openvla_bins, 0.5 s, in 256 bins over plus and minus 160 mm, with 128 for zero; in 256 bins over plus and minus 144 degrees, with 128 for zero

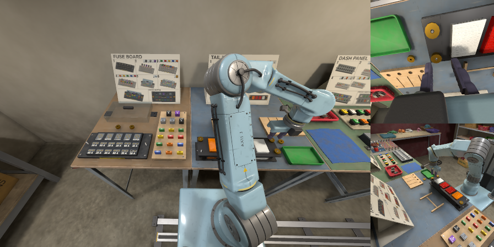R 418 56 569, -1 65 76, -100 3 -4, 35. Base. Camera 574, 0 -66 -76

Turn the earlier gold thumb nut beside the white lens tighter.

131 130 152 129 108 105 123 128 128 128
